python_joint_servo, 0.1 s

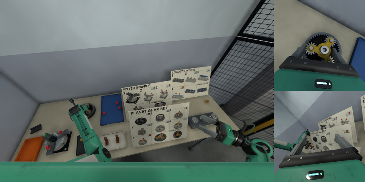R joints -30 18 36 124 -69 72 -47, 364 -342 329, 61 79 -10, 69 -58 -43, 110. L joints 18 -11 42 85 -13 -54 169, 605 483 54, 53 31 -79, 51 -86 0, 92. Torso joints 903. Base. Camera 132 -1 833, 67 0 -75, 0 -100 0
right.servo_j([-0.528, 0.318, 0.637, 2.170, -1.196, 1.261, -0.817])
right.gripper.move(0.110)
left.servo_j([0.310, -0.193, 0.739, 1.479, -0.226, -0.937, 2.942])
left.gripper.move(0.092)
torso.move(0.903)
base.move(0.000, 0.000, 0.000)

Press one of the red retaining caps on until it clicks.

left.servo_j([0.307, -0.191, 0.727, 1.500, -0.226, -0.958, 2.950])
